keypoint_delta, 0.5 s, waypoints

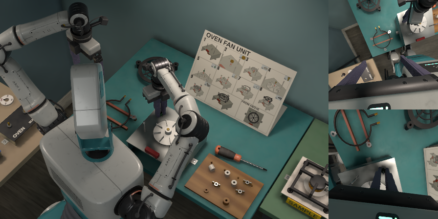R -4 1475 1148, 0 100 0, 86 0 51, 14. L -260 1235 1145, 0 100 0, 69 0 -73, 128. Base. Camera 2419, 1 79 62, 100 -1 0

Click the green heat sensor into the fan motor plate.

R500500500491500494509500506 L500500500 B500500500
